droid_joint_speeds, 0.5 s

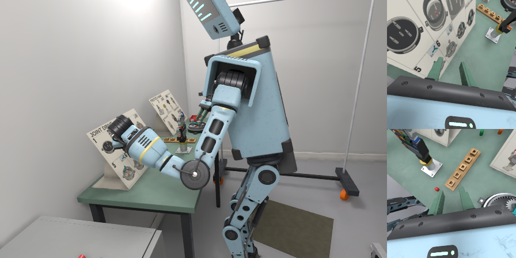R joints -26 76 14 139 -110 39 -11, 324 -273 941, 42 53 -73, 78 -62 0, 36. L joints 28 34 7 110 74 -94 136, 457 298 970, 32 -62 -71, -89 -46 0, 41. Torso joints 488. Base. Camera -102 1049 1354, 32 -89 -33, -95 -31 -7

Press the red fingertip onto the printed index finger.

[0.60, -0.71, -1.02, 0.04, -1.07, 0.30, 0.39, 0.67, 0.00, 0.00, 0.00, 0.00, 0.00, 0.00, 0.00, 0.63, 0.000, 0.000, 0.000, 0.000]
